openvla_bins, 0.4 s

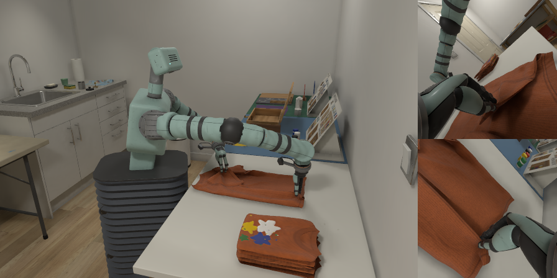R 351 216 1258, -11 99 3, 38 1 93, 0, tips 13 34 105, 19 41 105, 5 41 106. L 64 143 1435, 15 99 -5, -26 9 96, 0, tips 11 -33 105, 18 -40 105, 2 -40 105. Base. Camera 690, -3 -94 -35

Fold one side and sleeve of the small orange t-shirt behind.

128 128 129 128 128 128 0 128 128 128 128 128 128 128 128 128 127 129 129 128 127 128 0 128 128 128 128 128 128 128 128 128 128 128 128
